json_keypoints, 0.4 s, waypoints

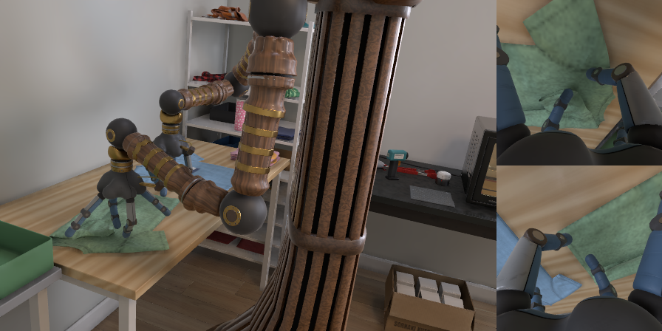R 410 -182 868, 0 0 -100, 99 15 0, 42, tips 0 -31 179, 146 0 158, 0 31 179, -145 0 158. L 469 108 827, 0 0 -100, -68 73 0, 42, tips 0 31 179, 146 0 158, 0 -31 179, -146 0 158. Base. Camera 54 1207 1427, 6 -95 -32, -99 -9 9
{"right": {"points": [410.4, -183.0, 988.4, 379.6, -187.0, 868.4, 441.1, -177.9, 868.4], "thumb": [0.0, -30.8, 178.9], "index": [145.8, 0.0, 157.7], "middle": [0.0, 30.9, 178.9], "ring": [-145.4, 0.0, 157.8]}, "left": {"points": [468.8, 108.3, 947.2, 447.6, 131.1, 827.2, 489.9, 85.9, 827.1], "thumb": [0.0, 30.6, 179.0], "index": [145.7, 0.0, 157.8], "middle": [0.0, -30.9, 179.0], "ring": [-145.6, 0.0, 157.6]}, "base": [0.0, 0.0, 0.000]}

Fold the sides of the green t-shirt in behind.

{"right": {"points": [406.6, -195.7, 946.9, 376.5, -203.5, 826.9, 436.5, -187.0, 826.9], "thumb": [0.0, -30.6, 178.9], "index": [145.0, 0.0, 158.3], "middle": [0.0, 31.0, 178.9], "ring": [-145.8, 0.0, 157.5]}, "left": {"points": [371.3, 86.7, 958.1, 354.7, 113.3, 838.2, 387.4, 60.7, 838.0], "thumb": [0.0, 31.0, 179.0], "index": [146.2, 0.0, 157.8], "middle": [0.0, -30.8, 178.9], "ring": [-145.4, 0.0, 157.6]}}
